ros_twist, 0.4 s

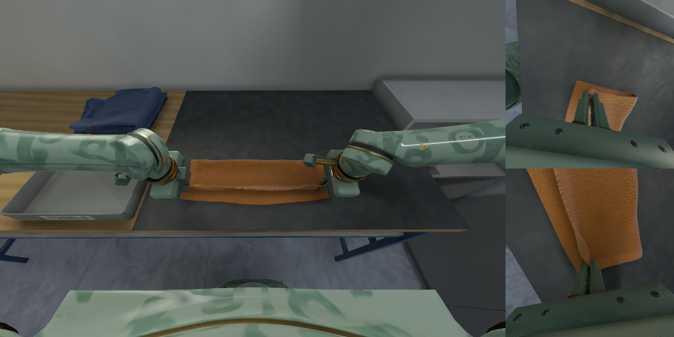R 403 -211 35, 21 1 -98, 98 0 21, 4. L 400 199 36, 22 0 -98, 98 1 22, 6. Base. Head 0 55. Camera 158 0 474, 57 0 -82, 0 -100 0

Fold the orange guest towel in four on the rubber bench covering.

right_twist: {linear: {x: -0.011, y: 0.000, z: -0.019}, angular: {x: 0.00, y: -0.04, z: 0.00}}
right_gripper: {position: 0.002}
left_twist: {linear: {x: -0.011, y: 0.000, z: -0.019}, angular: {x: 0.00, y: -0.05, z: 0.00}}
left_gripper: {position: 0.007}
cmd_vel: {linear: {x: 0.000, y: 0.000}, angular: {z: 0.000}}
head: {pan: 0.00, tilt: 0.00}
